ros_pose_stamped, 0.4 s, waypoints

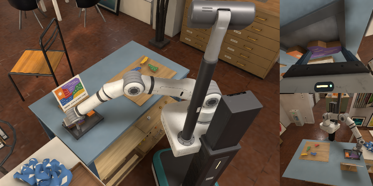R 258 731 36, 48 17 -86, -34 94 0, 102. Base. Camera -584 514 1138, 65 -15 -74, -23 -97 0
pose: {position: {x: 0.2582, y: 0.7314, z: 0.0358}, orientation: {x: -0.164, y: 0.950, z: 0.047, w: 0.262}}
gripper: {position: 0.1022}
base: {forward: 0.0000, left: 0.0000, turn_left: 0.000}

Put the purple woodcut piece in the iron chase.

pose: {position: {x: 0.2584, y: 0.7324, z: 0.0358}, orientation: {x: -0.167, y: 0.949, z: 0.049, w: 0.263}}
gripper: {position: 0.1100}
